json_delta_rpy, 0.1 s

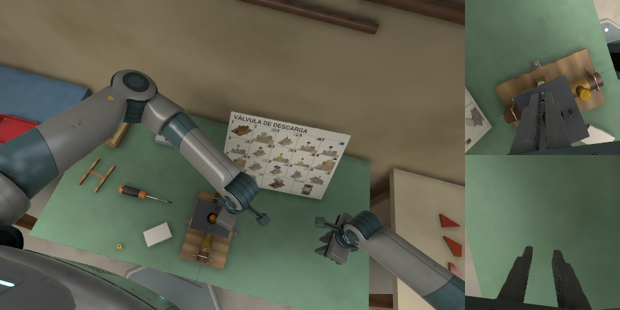R 427 -434 148, 0 0 -100, 99 -12 0, 31. L 386 -126 170, -2 1 -100, -99 12 2, 8. Base. Camera 165 -131 1037, 45 8 -89, 36 -93 10

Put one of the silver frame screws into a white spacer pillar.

{"left": {"position": {"x": -0.1, "y": 0.0, "z": -2.6}, "grip": 0.00}}
